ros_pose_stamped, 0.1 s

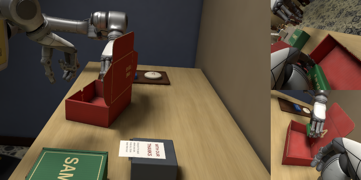R 591 -228 192, 0 0 -100, 51 86 0, 29, tips 15 28 134, 26 73 135, 7 73 135, -11 43 72. L 660 34 118, 21 -1 -98, 1 100 0, 91, tips 10 3 134, 25 -104 136, 6 -105 136, -11 -104 131. Base. Camera 1029 -963 473, -25 90 -35, 96 29 6
right_pose: {position: {x: 0.5909, y: -0.2283, z: 0.1920}, orientation: {x: -0.266, y: -0.964, z: -0.002, w: 0.000}}
right_gripper: {position: 0.0293}
right_thumb: {thumb_x: 0.0148, thumb_y: 0.0279, thumb_z: 0.1343}
right_index: {index_x: 0.0260, index_y: 0.0733, index_z: 0.1354}
right_middle: {middle_x: 0.0070, middle_y: 0.0733, middle_z: 0.1350}
right_ring: {ring_x: -0.0105, ring_y: 0.0431, ring_z: 0.0716}
left_pose: {position: {x: 0.6597, y: 0.0340, z: 0.1178}, orientation: {x: 0.003, y: 0.994, z: -0.002, w: 0.107}}
left_gripper: {position: 0.0908}
left_thumb: {thumb_x: 0.0099, thumb_y: 0.0028, thumb_z: 0.1338}
left_index: {index_x: 0.0248, index_y: -0.1038, index_z: 0.1356}
left_middle: {middle_x: 0.0063, middle_y: -0.1045, middle_z: 0.1356}
left_ring: {ring_x: -0.0110, ring_y: -0.1045, ring_z: 0.1310}
base: {forward: 0.0000, left: 0.0000, turn_left: 0.000}

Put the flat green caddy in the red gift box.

right_pose: {position: {x: 0.5910, y: -0.2284, z: 0.1921}, orientation: {x: -0.266, y: -0.964, z: -0.002, w: 0.000}}
right_thumb: {thumb_x: 0.0153, thumb_y: 0.0278, thumb_z: 0.1343}
right_ring: {ring_x: -0.0105, ring_y: 0.0431, ring_z: 0.0715}
left_pose: {position: {x: 0.6589, y: 0.0345, z: 0.1099}, orientation: {x: 0.003, y: 0.994, z: -0.003, w: 0.107}}
left_gripper: {position: 0.0758}
left_thumb: {thumb_x: 0.0098, thumb_y: -0.0099, thumb_z: 0.1350}
left_index: {index_x: 0.0248, index_y: -0.0969, index_z: 0.1366}
left_middle: {middle_x: 0.0063, middle_y: -0.1010, middle_z: 0.1357}
left_ring: {ring_x: -0.0110, ring_y: -0.1026, ring_z: 0.1312}
